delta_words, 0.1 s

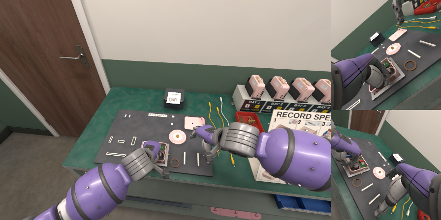R 134 492 291, 0 100 0, -34 0 94, 96, tips 15 -11 123, 24 105 124, 6 105 126, -10 40 66. L -44 578 286, -1 100 5, -20 4 -98, 0, tips 14 -39 124, 23 -54 125, 6 -52 126, -10 -43 56. Base. Head 5 45. Camera 622, 0 70 71, 100 0 0

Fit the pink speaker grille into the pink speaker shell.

R right 7 down 13 away 55 cw 7t500499500i499500500m500499500r500500499 L right 0 tipaway 0 open 1t500501500i500499500m500499500r500500500 B500500500
